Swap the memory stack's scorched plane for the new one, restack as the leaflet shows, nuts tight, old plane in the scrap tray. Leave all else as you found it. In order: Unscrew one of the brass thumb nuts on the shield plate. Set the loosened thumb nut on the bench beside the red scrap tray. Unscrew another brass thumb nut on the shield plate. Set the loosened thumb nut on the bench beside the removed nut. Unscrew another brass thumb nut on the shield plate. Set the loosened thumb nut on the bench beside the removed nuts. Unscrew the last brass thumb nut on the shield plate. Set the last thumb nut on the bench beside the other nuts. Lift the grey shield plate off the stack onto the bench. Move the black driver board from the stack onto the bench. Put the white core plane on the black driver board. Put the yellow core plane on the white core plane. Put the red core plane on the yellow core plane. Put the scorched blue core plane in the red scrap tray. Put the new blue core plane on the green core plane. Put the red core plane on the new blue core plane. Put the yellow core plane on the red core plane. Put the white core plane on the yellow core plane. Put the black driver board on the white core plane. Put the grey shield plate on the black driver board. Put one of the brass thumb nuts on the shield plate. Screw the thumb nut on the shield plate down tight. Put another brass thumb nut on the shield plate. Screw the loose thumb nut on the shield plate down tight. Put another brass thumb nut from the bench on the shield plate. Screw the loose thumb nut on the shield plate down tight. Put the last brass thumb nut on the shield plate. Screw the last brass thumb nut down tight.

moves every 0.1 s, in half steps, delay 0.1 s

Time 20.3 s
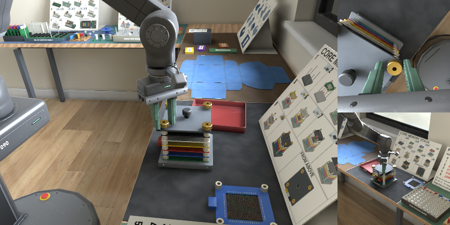C530 R490592398499600500405500470031e428469421

R498498500500618500500
R498500500500618500500
R498500498498616500500
R498498498498616500500
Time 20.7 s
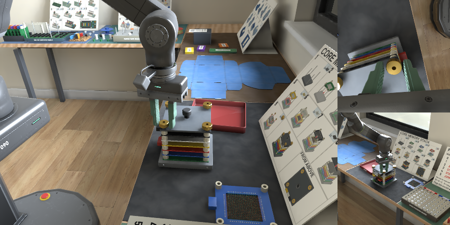C530 R490592398500600500417500556031e428469421

R498498500500618500500
R498498500500618500500
R498498500500618500500
R498500500500618500500
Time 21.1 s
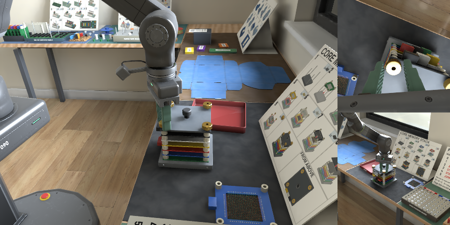C530 R490592397500600500491500600031e428469421

R498500500500618500500
R500498500500618500500
R500498500500616498500
R498498500500616498500
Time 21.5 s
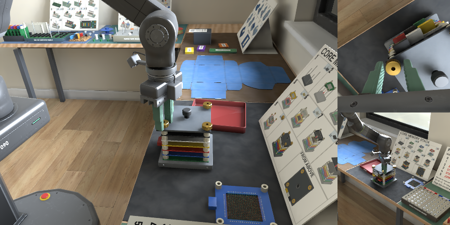C530 R491592398500600500572500569031e428469421

R498498500500618500500
R498498500500618500500
R498500500500618500500
R498498500500618500500
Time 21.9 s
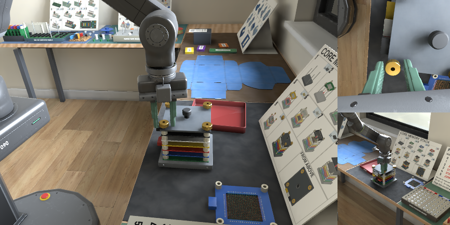C530 R491592398500600500599500488031e428469421

R498498498500618500500
R498498498500610500483
R498500500500570500500
R498500500500518498500
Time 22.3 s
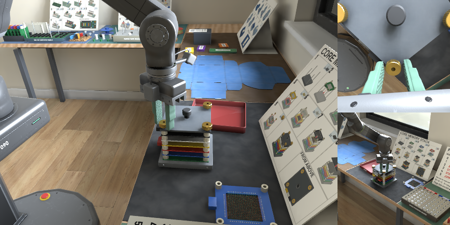C530 R490592397500600500558500419031e428469421

R500498500500456498500
R498498500500406500500
R500498500500386500500
R500498500500382500500
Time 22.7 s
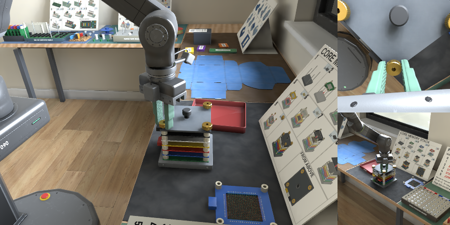C530 R490592398500600500587500450024e428469421

R500498500500382500500
R500498500500380500500
R500498500500380500500
R500498500500382500500
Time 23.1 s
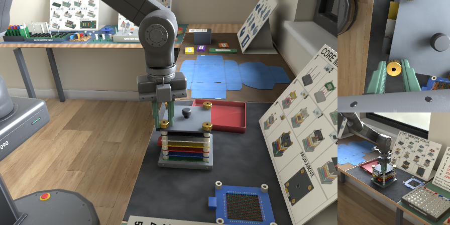C530 R490592398500600500593500537024e427469421

R500498500500382500500
R500498500500382500500
R502498500500382500500
R502498500500380500500
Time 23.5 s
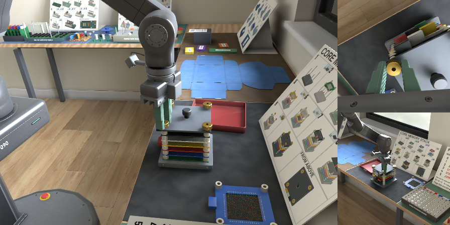C530 R490592398500600500530500595023e428469421

R500498500502380498500
R500498502502382498500
R500498502500382500500
R500498502500382500500
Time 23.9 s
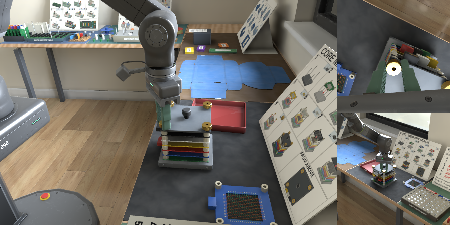C530 R490592397500600500444500583023e428469421

R500498502500382500500
R500498502502380500500
R500498502502380500500
R500498502502382500500
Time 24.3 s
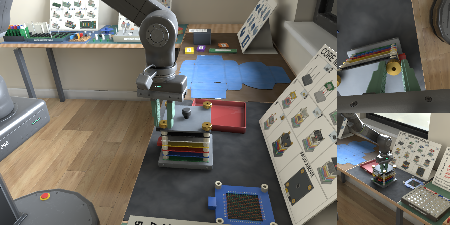C530 R490592397499600500402499519023e428469421

R500498500500382500500
R500498500500382500500
R500498502500382500500
R500498502502390500500
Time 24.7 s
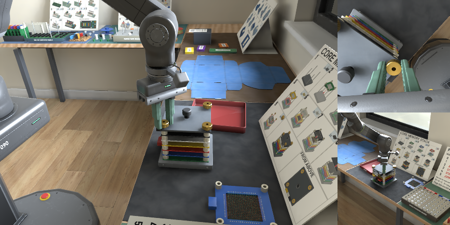C530 R490592397499600500432499427023e428469421

R500498502502430500500
hold
R500498500500496498500
hold
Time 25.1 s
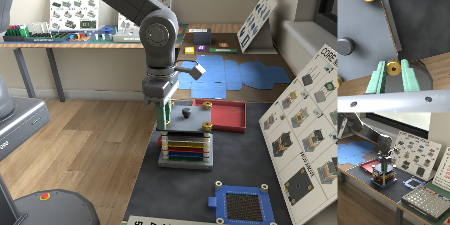C530 R490592397499600500468500405023e428469421

hold
R500498502500504500510
R500498502500514500508
R500498502500552498500
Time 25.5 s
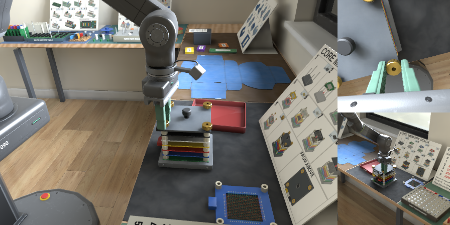C530 R490592397499600500464500407032e428469421

R498498500500594498500
R496498499500614500500
R498500500500618500500
R498500500500618500500
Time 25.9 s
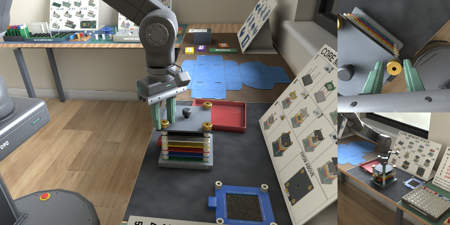C530 R490592398500600500409500460031e428469421

R498498500500618500500
R498498500500618500500
R498498500500618500500
R498498500500618500500
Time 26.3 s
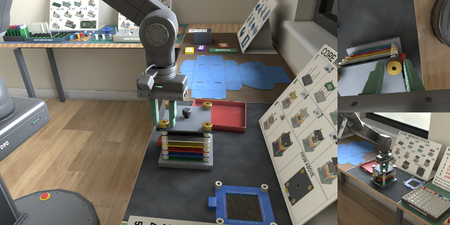C530 R490592398500600500407500536031e427469421

R498498500500618500500
R498500500500618500500
R498500500500616500500
R498498498500616500500
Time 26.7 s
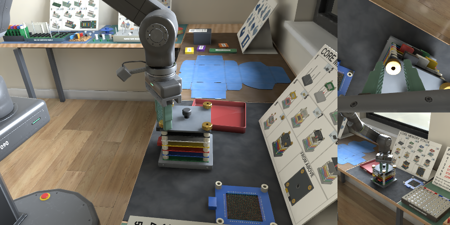C530 R490592398500600500480500598031e427469421

R498498498500618500500
R498498500500618500500
R500498500500618500500
R500498500500618500500
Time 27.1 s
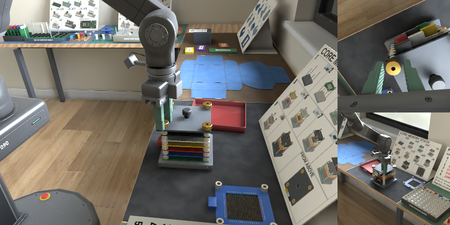C530 R490592398500600500555500584031e427469421

R498500500500618500500
R498500500500618500500
R498498500500616500500
R498498500500616498500
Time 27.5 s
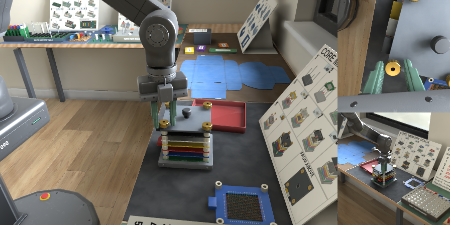C530 R491592398500600500600500499031e428469421

R498498500500618498500
R498498500500618500500
R498498500500610500483
R498500498500570500500
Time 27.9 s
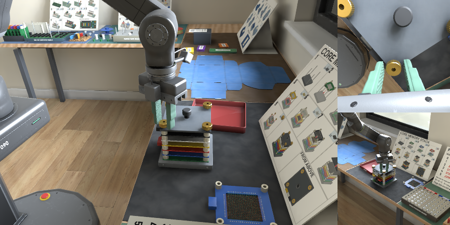C530 R491592398500600500564500423031e427469421

R498500500500520500500
R498498500500458500500
R498498500500406500500
R498498500500384500500
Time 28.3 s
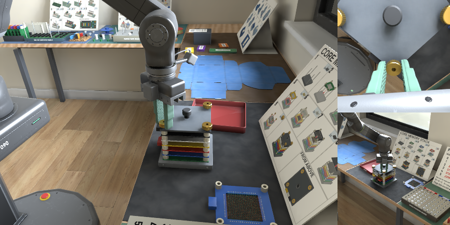C530 R490592398500600500580500440024e427469421

R500498498500382500500
R500498498500382500500
R500498498500382500500
R500498500500380500500
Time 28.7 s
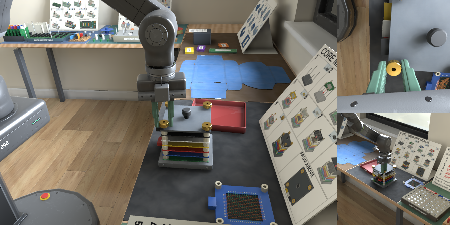C530 R490592398500600500597500525024e427469421

R500498500500380500500
R502498500500382500500
R502498500500382500500
R502498500500382498500
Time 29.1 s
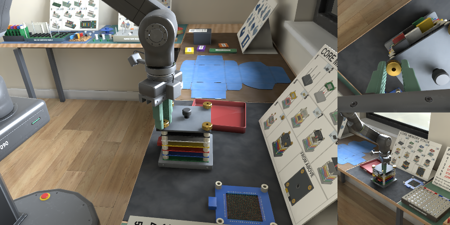C530 R490592398499600500540500592024e427469421

R502498500500382498500
R502498500500382500500
R502498502500380500500
R500498502502380498500
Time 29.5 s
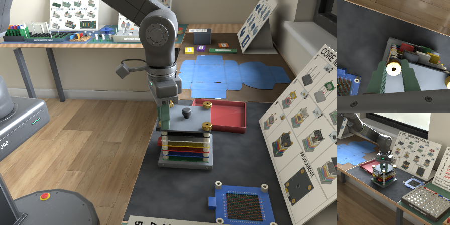C530 R490592397499600500453500588023e428469421

R500498502502382498500
R500498502500382500500
R500498502500382500500
R500498502502382500500
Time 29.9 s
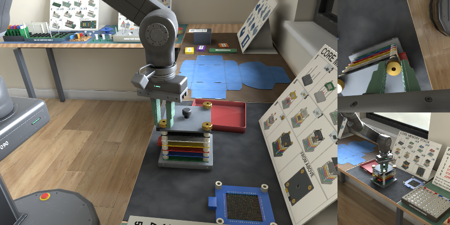C530 R490592397499600500402500519023e427469421

R500498502502380500500
R500498502502380500500
R500498502500382500500
R500498502500382500500
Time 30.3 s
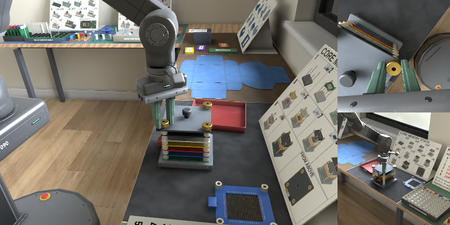C530 R490592397499600500424499435023e427469421

R500498502500390500500
R500498502500432500500
R500498502500476500500
hold
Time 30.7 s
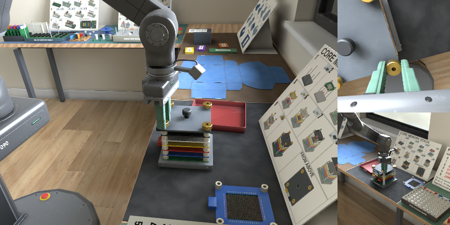C530 R490592397500600499468499405023e427469421

hold
R498498500500500500500
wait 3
R498498500500502500510
R500498502500512500508
R500498502500554500500
